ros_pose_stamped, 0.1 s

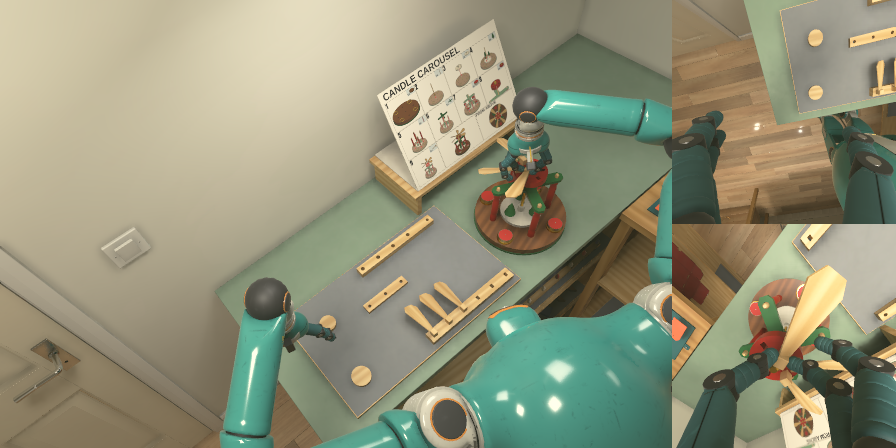R 485 -254 253, 0 -14 -99, 44 89 -13, 22, tips 0 -14 146, 12 41 146, -12 9 146. L 270 418 314, 1 1 -100, 0 -100 -1, 126, tips 0 75 145, 12 -74 147, -12 -74 147. Base. Camera -156 355 1286, 57 -10 -82, -37 -92 -14
right_pose: {position: {x: 0.4851, y: -0.2544, z: 0.2535}, orientation: {x: 0.226, y: 0.972, z: -0.069, w: 0.016}}
right_gripper: {position: 0.0225}
right_thumb: {thumb_x: 0.0000, thumb_y: -0.0144, thumb_z: 0.1456}
right_index: {index_x: 0.0115, index_y: 0.0408, index_z: 0.1464}
right_middle: {middle_x: -0.0115, middle_y: 0.0095, middle_z: 0.1463}
left_pose: {position: {x: 0.2701, y: 0.4181, z: 0.3139}, orientation: {x: -1.000, y: 0.000, z: -0.004, w: 0.004}}
left_gripper: {position: 0.1261}
left_thumb: {thumb_x: 0.0000, thumb_y: 0.0751, thumb_z: 0.1454}
left_index: {index_x: 0.0115, index_y: -0.0740, index_z: 0.1466}
left_middle: {middle_x: -0.0115, middle_y: -0.0740, middle_z: 0.1466}
base: {forward: 0.0000, left: 0.0000, turn_left: 0.000}

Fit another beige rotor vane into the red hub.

right_pose: {position: {x: 0.4852, y: -0.2535, z: 0.2516}, orientation: {x: 0.223, y: 0.971, z: -0.080, w: 0.012}}
right_gripper: {position: 0.0075}
right_thumb: {thumb_x: 0.0000, thumb_y: -0.0109, thumb_z: 0.1445}
right_middle: {middle_x: -0.0115, middle_y: 0.0033, middle_z: 0.1438}
left_pose: {position: {x: 0.2701, y: 0.4182, z: 0.3141}, orientation: {x: -1.000, y: 0.000, z: -0.003, w: 0.004}}
base: {forward: 0.0000, left: 0.0001, turn_left: 0.000}
